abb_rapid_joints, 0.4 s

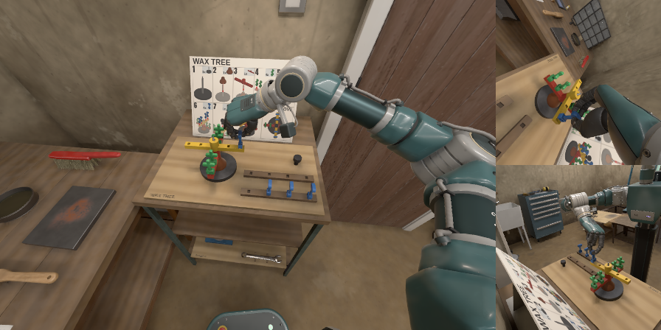R joints 84 44 -72 105 92 -59 -35, 555 -21 1033, 37 4 -93, 4 100 6, 5, tips 15 38 123, 24 59 125, 6 58 124, -10 42 56, -22 41 51. Torso joints 656. Camera 132 -9 1375, 66 -5 -75, -8 -100 0
MoveAbsJ [84.1,44.3,-72.2,104.9,91.9,-59.1,-35.0], vmax, fine, tool0;
g_MoveTo 4.9;
Set_thumb [15.3,38.4,123.1];
Set_index [23.6,58.8,124.6];
Set_middle [6.4,58.0,124.2];
Set_ring [-10.2,42.1,56.3];
Set_little [-21.6,41.2,51.1];
Set_torso [656.0];

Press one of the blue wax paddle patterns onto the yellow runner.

MoveAbsJ [83.8,44.2,-72.4,104.8,91.5,-58.9,-35.1], vmax, fine, tool0;
g_MoveTo 0.0;
Set_thumb [16.6,54.4,116.9];
Set_index [22.4,51.4,121.7];
Set_middle [5.8,49.9,120.4];
Set_ring [-10.5,42.3,56.1];
Set_little [-21.2,41.2,51.0];
